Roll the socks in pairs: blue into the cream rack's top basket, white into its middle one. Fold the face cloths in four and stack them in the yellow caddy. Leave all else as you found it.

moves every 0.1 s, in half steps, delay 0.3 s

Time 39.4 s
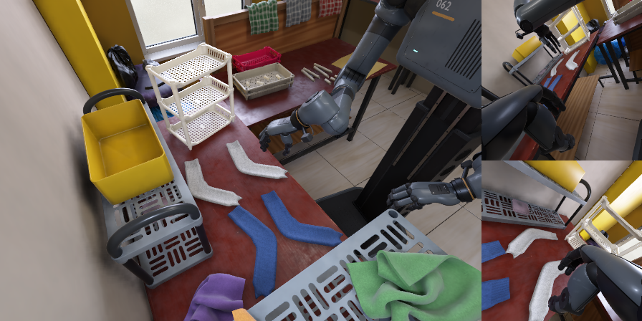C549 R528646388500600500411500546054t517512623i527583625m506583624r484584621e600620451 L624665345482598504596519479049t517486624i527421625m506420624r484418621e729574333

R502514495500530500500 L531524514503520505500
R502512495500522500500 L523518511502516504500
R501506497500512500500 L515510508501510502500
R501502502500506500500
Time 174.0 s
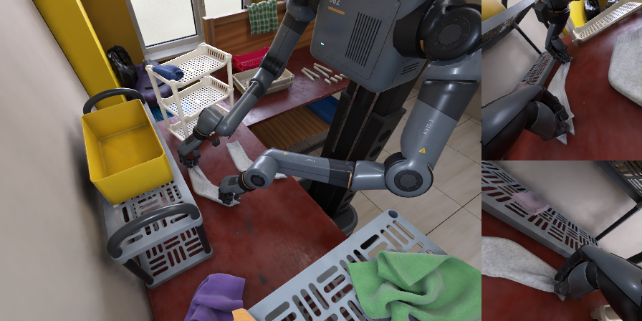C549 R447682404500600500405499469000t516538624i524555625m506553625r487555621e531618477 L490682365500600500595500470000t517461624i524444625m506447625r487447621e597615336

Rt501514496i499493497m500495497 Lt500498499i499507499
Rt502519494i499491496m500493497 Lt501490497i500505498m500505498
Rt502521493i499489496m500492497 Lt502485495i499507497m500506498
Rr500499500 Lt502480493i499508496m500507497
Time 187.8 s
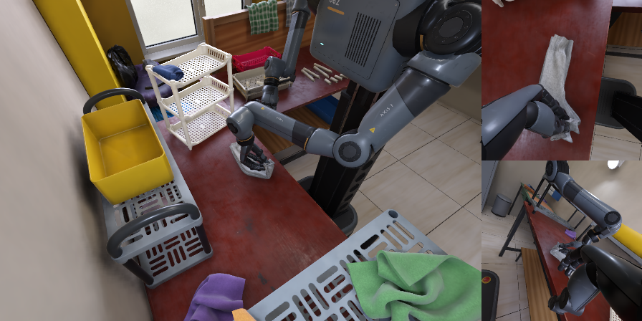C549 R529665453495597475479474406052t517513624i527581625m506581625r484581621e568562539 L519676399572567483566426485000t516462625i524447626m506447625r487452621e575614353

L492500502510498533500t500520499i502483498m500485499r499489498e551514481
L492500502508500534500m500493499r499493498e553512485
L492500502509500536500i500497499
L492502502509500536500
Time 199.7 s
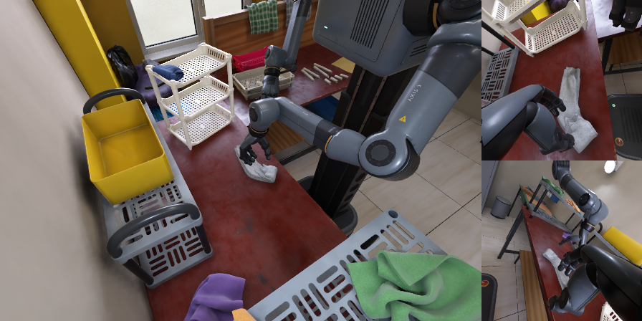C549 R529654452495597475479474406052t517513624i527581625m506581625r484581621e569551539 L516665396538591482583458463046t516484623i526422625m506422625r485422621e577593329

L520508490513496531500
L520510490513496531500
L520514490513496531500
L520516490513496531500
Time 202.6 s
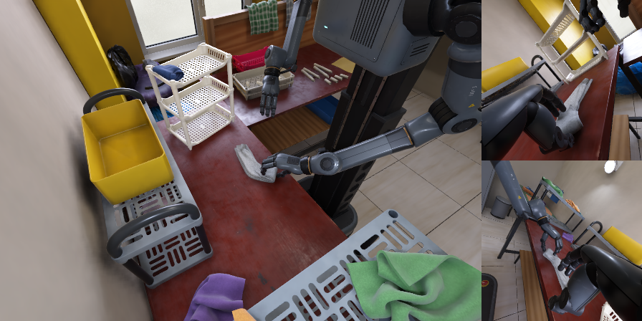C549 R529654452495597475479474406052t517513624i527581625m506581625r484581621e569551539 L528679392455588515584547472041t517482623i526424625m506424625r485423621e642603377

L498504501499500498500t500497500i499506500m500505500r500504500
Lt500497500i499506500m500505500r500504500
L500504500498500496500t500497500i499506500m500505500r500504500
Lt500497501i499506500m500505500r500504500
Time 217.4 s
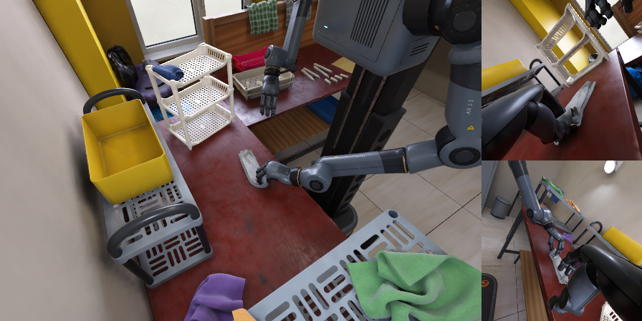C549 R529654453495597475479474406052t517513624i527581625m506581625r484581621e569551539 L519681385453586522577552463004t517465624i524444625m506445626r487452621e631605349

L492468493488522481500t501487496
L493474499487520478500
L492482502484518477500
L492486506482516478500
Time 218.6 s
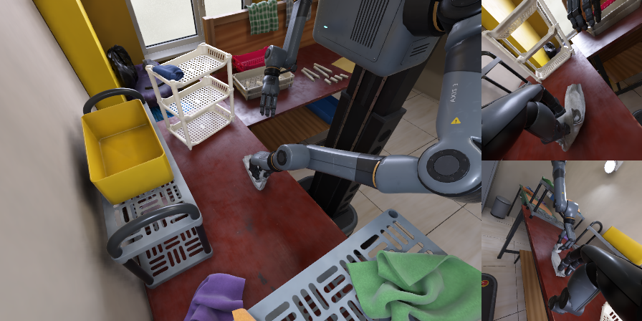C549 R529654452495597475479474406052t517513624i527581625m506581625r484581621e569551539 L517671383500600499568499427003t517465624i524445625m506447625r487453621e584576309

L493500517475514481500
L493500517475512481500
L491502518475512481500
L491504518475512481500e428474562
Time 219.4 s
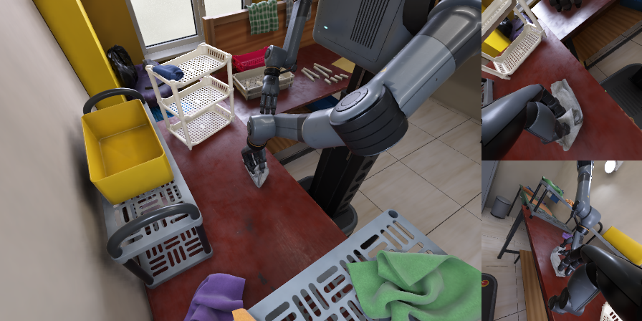C549 R529654452495597475479474406052t517513624i527581625m506581625r484581621e569551539 L515672389524590463549456425003t517466624i524445625m506447625r487453621e552564324

L492508520472512485500
L493510521473510486500
L493512521473510486500
L494510519477508489500
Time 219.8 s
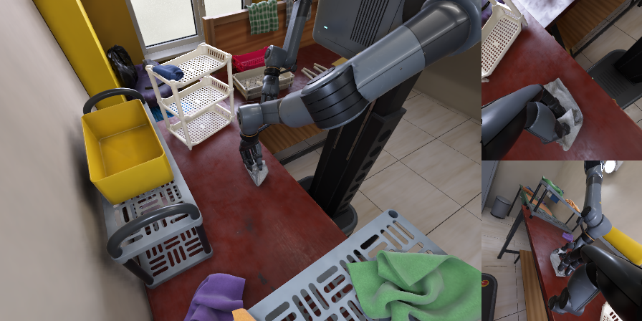C549 R529654452495597475479474406052t517513624i527581625m506581625r484581621e569551539 L513673392530577443536436432003t517466624i524446625m506447625r487453621e542564340

L496506515483506493500
L499504507492504497500
hold
hold
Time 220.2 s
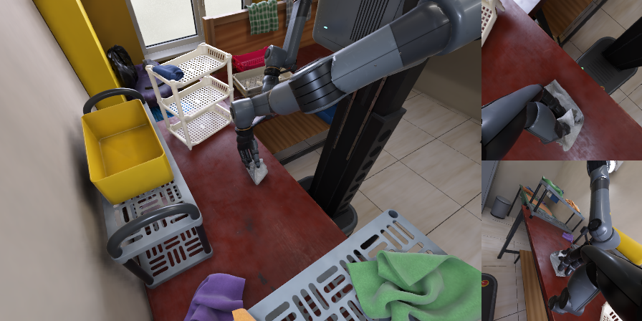C549 R529654453495597475479474406052t517513624i527581625m506581625r484581621e569551539 L512674396533561428525421444003t517466624i524446625m506447625r487453621e540569360

hold
L501500506500506500500e505510502
L500502513500514500500e509516505
L501504515500516500500e508516507
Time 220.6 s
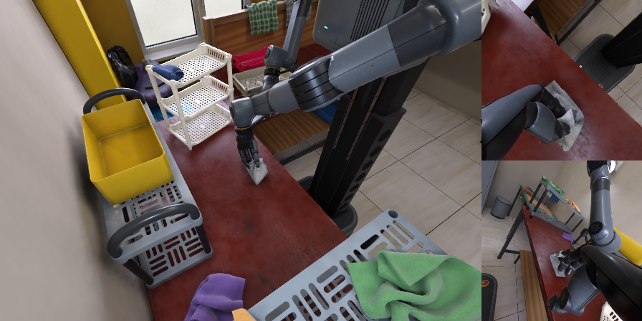C549 R529654452495597475479474406052t517513624i527581625m506581625r484581621e569551539 L512675396532560427524420445003t517466624i524446625m506447625r487453621e540569361

L499502512500516500500e506512508
L499500507
L501502502
hold
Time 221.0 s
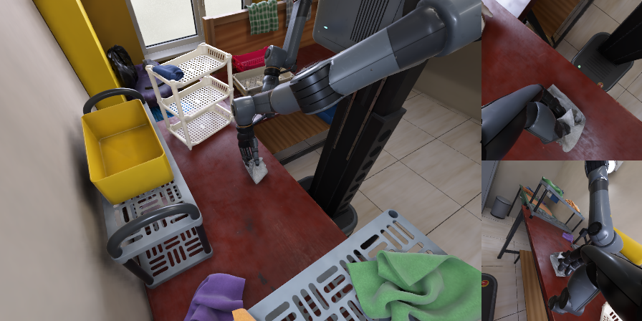C549 R529654452495597475479474406052t517513624i527581625m506581625r484581621e569551539 L511675399525560424519420443003t517466624i524446625m506447625r487453621e541572362

hold
L499500503513500505500t501487496i499507497r500499500e506506468
L497502508529500508500t500496498i500498500m500496500r499490502e516512437
L496502506535500512500t500514500i502481501m500483501r498476503
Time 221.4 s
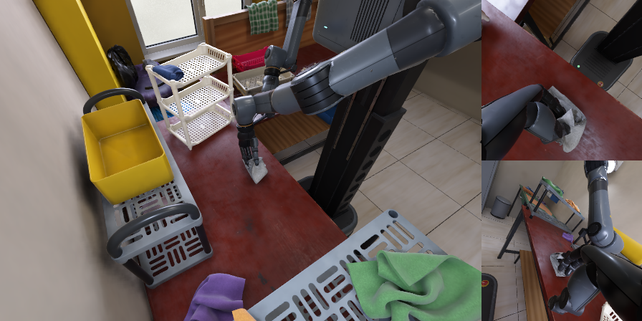C549 R529654452495597475479474406052t517513624i527581625m506581625r484581621e569551539 L511676399523560424517420442003t517466624i524446625m506447625r487453621e542573362

L497500504535500512500t500526500i503473501m500472501r497468501
L497498504536500509500t500528500i502476500m500477500
L498498505536500509500t500517500i502483499m500485499r499488498
L498498505534500510500i501492499m500491499r499491498
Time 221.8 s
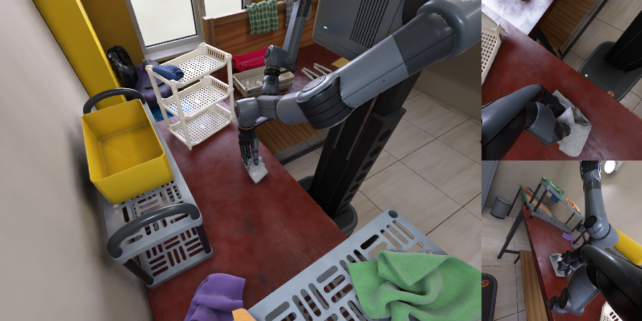C549 R529654452495597475479474406052t517513624i527581625m506581625r484581621e569551539 L511676401519575437522434428017t517471624i525436626m506438626r486438623e544574352

L498498505534500510500m500494499
L498498505536500509500
L497498504536500509500r500498500
L499498503534500510500
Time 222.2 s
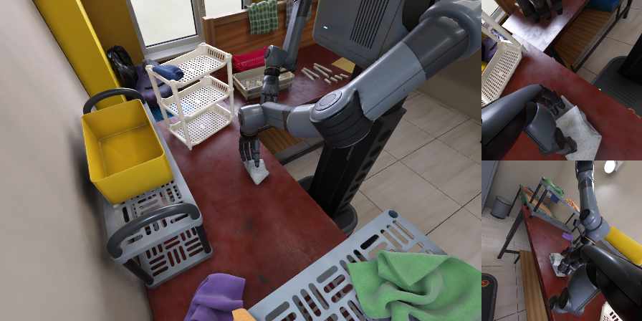C549 R529654452495597475479474406052t517513624i527581625m506581625r484581621e569551539 L510676403511592462526460412062t517493624i527414625m506415625r484416621e550575337

L500500504534500510500
L500500504536498509500e524500472
L499496503534498510500
L499486498529500510500
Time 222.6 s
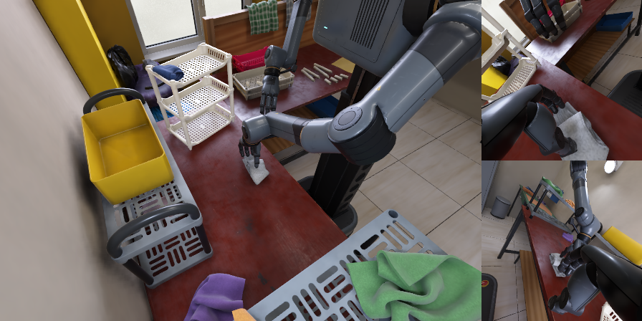C549 R529654452495597475479474406052t517513624i527581625m506581625r484581621e569551539 L509676405505598483528483406063t517493624i527414625m506414624r484414621e556577330

L501474497526500507500
L501466497526500507500
L504468496526500507500
L506478481521490507500e517482471
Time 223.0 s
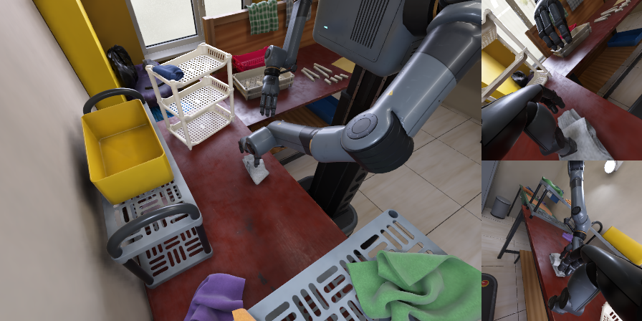C549 R529654452495597475479474406052t517513624i527581625m506581625r484581621e569551539 L509673406497599509529510405063t517493624i527414625m506414624r484414621e560574323

L512490470518480505500e542500464
L520496463518476505500
L520498463517476507500
L517498463517476507500
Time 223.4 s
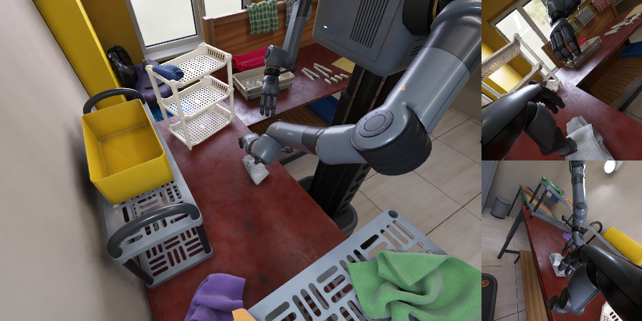C549 R529654453495597475479474406052t517513624i527581625m506581625r484581621e569551539 L509668404491597524533525409063t517493624i527414625m506414624r484414621e561570319

L516498465517476507500
L519498462516476510500
L516496465514478511500
L511500477507486505500
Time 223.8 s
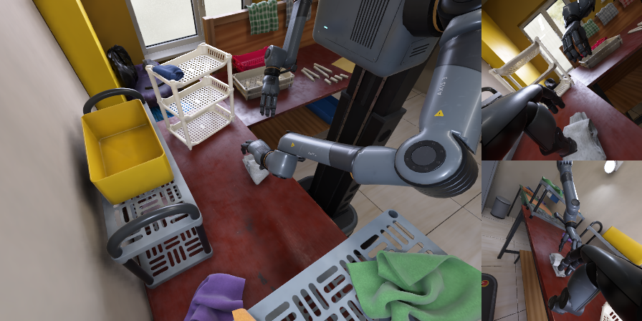C549 R529654452495597475479474406052t517513624i527581625m506581625r484581621e569551539 L513667395479592534548540422063t517493624i527414625m506414624r484414621e587581311

hold
hold
hold
L500500500
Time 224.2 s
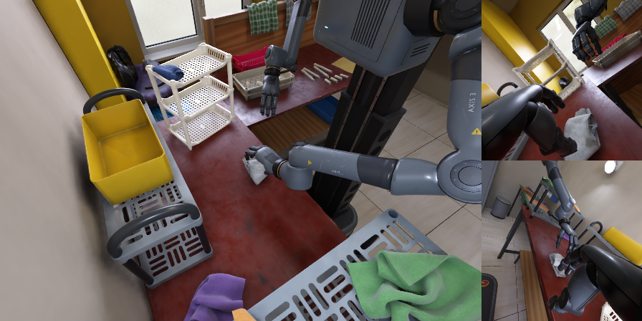C549 R530654452495597475480474406052t517513624i527581625m506581625r484581621e569551539 L516666390471588537554547430063t517493624i527414625m506414624r484414621e602587313

hold
L502502499503498501500
L504510496504496504500
L507518492508492507500
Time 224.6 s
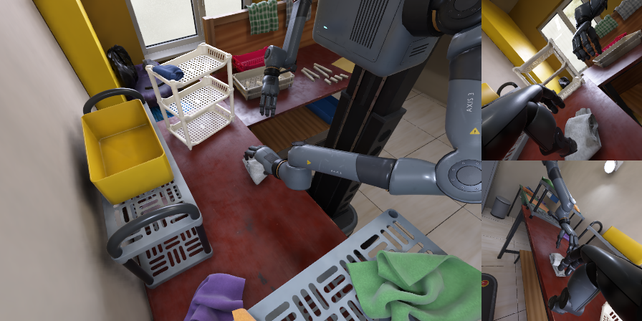C549 R529654452495597475479474406052t517513624i527581625m506581625r484581621e569551539 L515667390471588537554547430063t517493624i527414625m506414624r484414621e602587313

L511528490511490508500
L508534494508492507500
L503534501
L496530504
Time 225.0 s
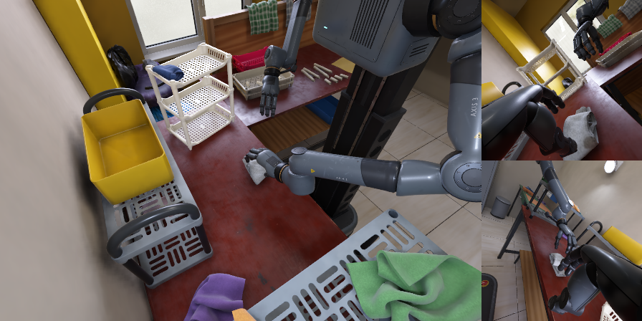C549 R529654452495597475479474406052t517513624i527581625m506581625r484581621e569551539 L516669389467586539555552434063t517493624i527414625m506414624r484414621e608592318

L494524505500498500500
L496514504
hold
hold
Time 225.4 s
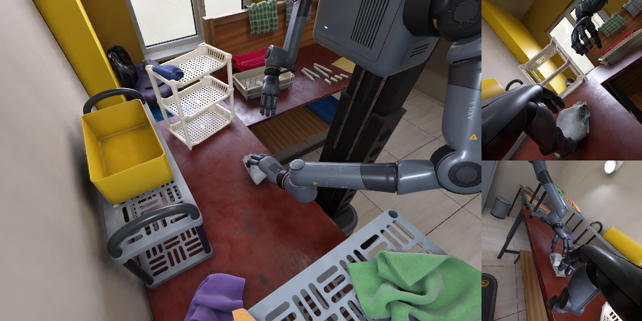C549 R529654452495597475479474406052t517513624i527581625m506581625r484581621e569551539 L516677390463584541556555437063t517493624i527414625m506414624r484414621e614600329

hold
hold
L500502500t500497500i500504500m500505500r500505500
L500504500
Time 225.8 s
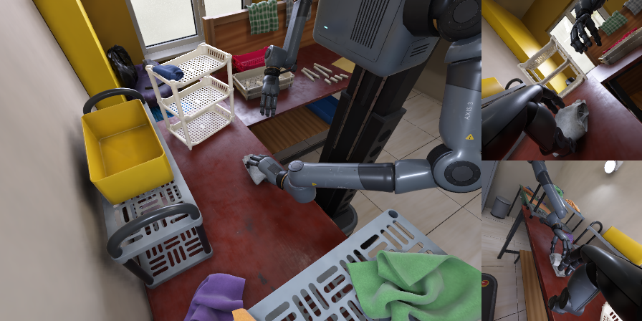C549 R530654452495597475480474406052t517513624i527581625m506581625r484581621e569551539 L516677390463584540556555438063t517493624i527414625m506414624r484414621e613600329

L500504500499500498500t500497500i500505500m500505500r500505500
L500504500t500497500i500505500m500505500r500505500
L498504501t500497500i500505500m500505500r500505500
L498504501t500497500i500505500m500505500r500505500
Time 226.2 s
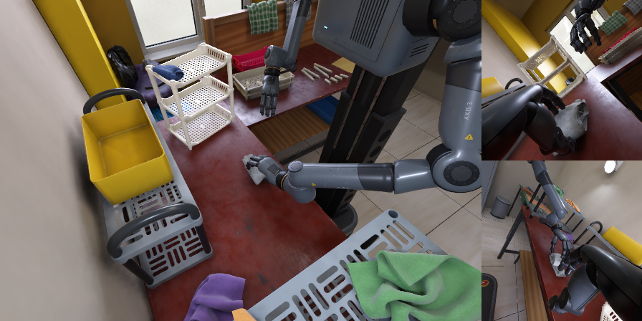C549 R529654452495597475479474406052t517513624i527581625m506581625r484581621e569551539 L516678390464584540556554437056t517490624i527417625m506418624r484418621e613600329

L498504501t500497500i500505500m500505500r500505500
L498504501t500496500i500505500m500505500r500505500
L499504503499500498500t500496500i499505500m500505500r500505500
L501504502t500495500i499506500m500505500r500505500
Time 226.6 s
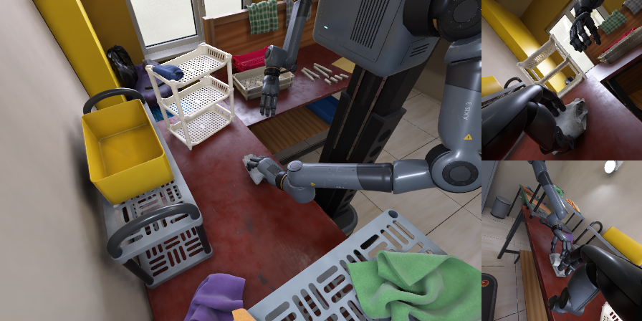C549 R529654452495597475479474406052t517513624i527581625m506581625r484581621e569551539 L516678390464584540556554437047t517487624i526423625m506424624r485423621e613600329

L500504500t500496500i499506500m500505500r500505500
L498504501t500495500i499506500m500505500r500505500
L498504501t500495500i499506500m500505500r500505500
L498504501498500501500t500495500i499506500m500505500r500505500
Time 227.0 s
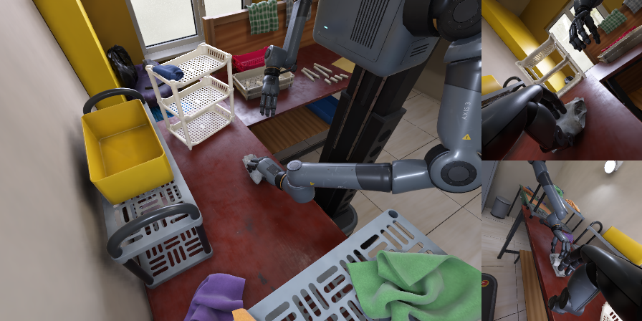C549 R529654452495597475479474406052t517513624i527581625m506581625r484581621e569551539 L516679390465585539557553437035t517481624i526429625m506430624r485429621e612600329

L498504501t500495500i499506500m500505500r500505500
L499504503t500495500i499506500m500505500r500505500
L499504503499500498500t500495500i499506500m500505500r500505500
Lt500495500i499507500m500505500r500505500
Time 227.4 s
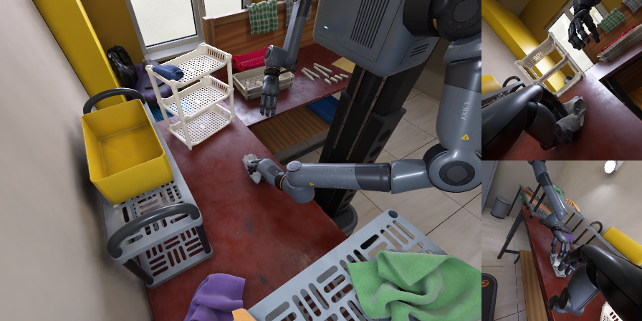C549 R529654452495597475479474406052t517513624i527581625m506581625r484581621e569551539 L516680390465585539557552437021t517474624i525437625m506436625r486436621e612601330

L500504500t500495500i499507499m500505500r500505500
L500504500t500495500i499507499m500505500r500505500
Lt500495500i499507499m500505500r500505500
L498504501t500494500m500506500r500505500
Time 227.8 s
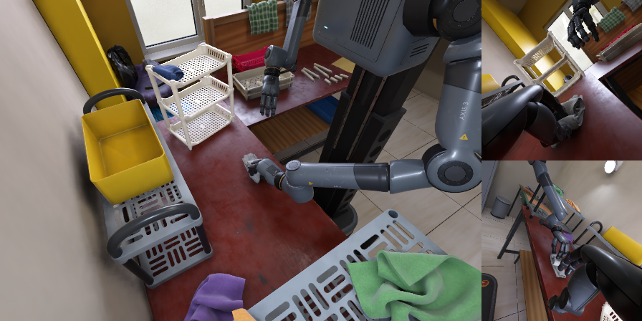C549 R529654452495597475479474406052t517513624i527581625m506581625r484581621e569551539 L515681390465586538557552436010t517470624i524444625m506442625r486442621e611601330

Lt500495499i499506498m500506499r500505500
Lt500498499i500503499m500507499r500505500
L500504500t500493498i500506498m500503498r500504500
Lt500489497i499508497m500503498
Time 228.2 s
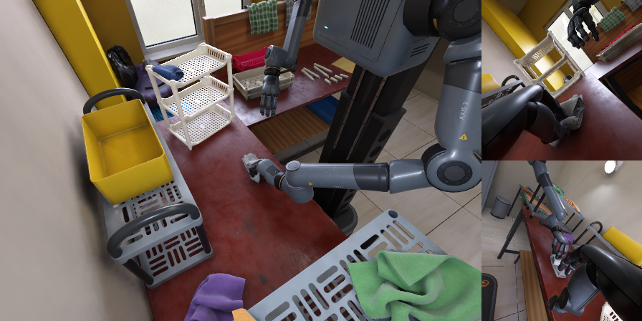C549 R530654452495597475480474406052t517513624i527581625m506581625r484581621e569551539 L515681390465585539557552436004t517467625i524447626m506446626r487447621e611601330

Lt501484496i499510497m500503498
Lm500504498
hold
hold
Li499510496
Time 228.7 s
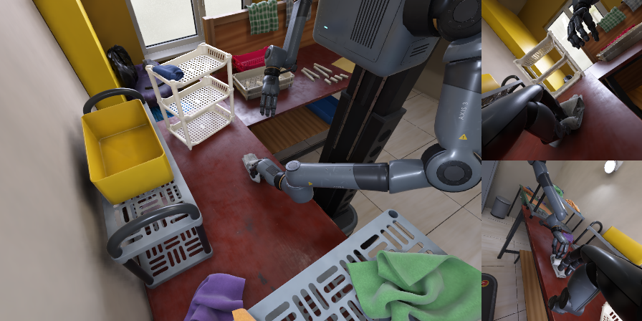C549 R530654452495597475479474406052t517513624i527581625m506581625r484581621e569551539 L515681390465586538557552436003t517467624i524447626m506447625r487452621e611601330

L501502497e494496492
L504498489499502498500e497492486
L505488484496506497500e497484477
L505476484494510496500e487470460
L502470490489512492500
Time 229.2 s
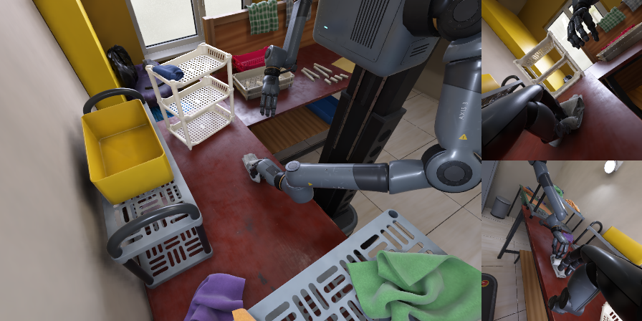C549 R529654452495597475479474406052t517513624i527581625m506581625r484581621e569551539 L516681390466586538557551436003t517466624i524447625m506447626r487452621e610600329

L498472501482512486500
L495476507481510485500e410428435
L495484507482508486500e441456467
L496488511485508487500e483494497
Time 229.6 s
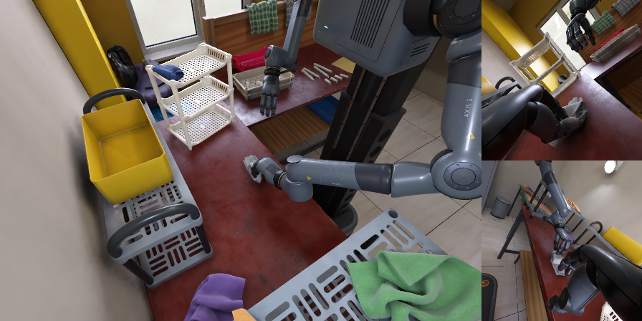C549 R530654452495597475480474406052t517513624i527581625m506581625r484581621e569551539 L517676387472590535555544429003t517466624i524448625m506447626r487452621e607594321

L498488514483506488500e509518513
L495490513480506487500e511526522
L492492515475508486500
L490492516472508485500
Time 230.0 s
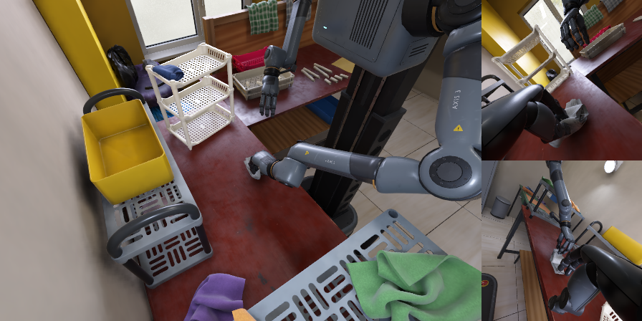C549 R529654452495597475479474406052t517513624i527581625m506581625r484581621e569551539 L516673390485596523553527420003t517466625i524448625m506447625r487452621e595586314

L488492517472508485500
L489494519472508485500
L492496520470508484500
L494496519470508484500
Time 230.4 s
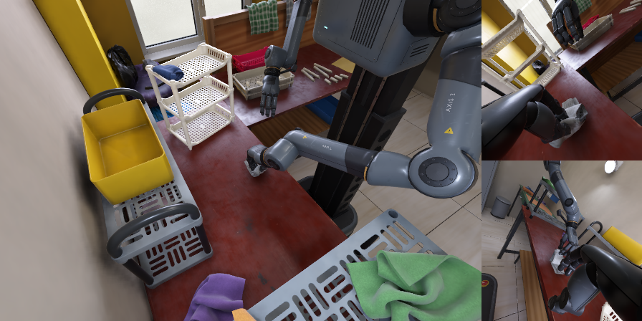C549 R529654452495597475480474406052t517513624i527581625m506581625r484581621e569551539 L515671392496600507551508414002t517467625i524448625m506447625r487452621e594590318

L492498520471508486500
L494500519471508486500
L494502519471506486500
L493502517469506486500
